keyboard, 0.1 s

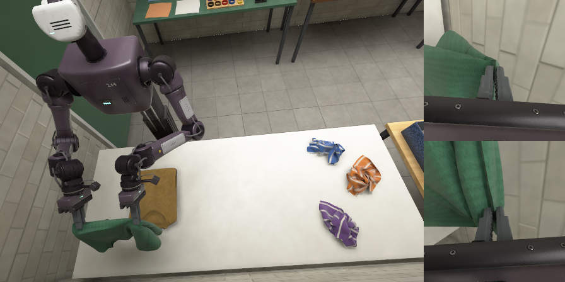R -548 748 56, 4 57 -82, 3 -82 -57, 6. L -337 750 68, 4 58 -81, 4 -81 -58, 3. Base. Camera 2014, -8 89 45, 100 9 0

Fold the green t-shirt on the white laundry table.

R> f8 w1 x2 L> a1 f8 w1 i1 x2
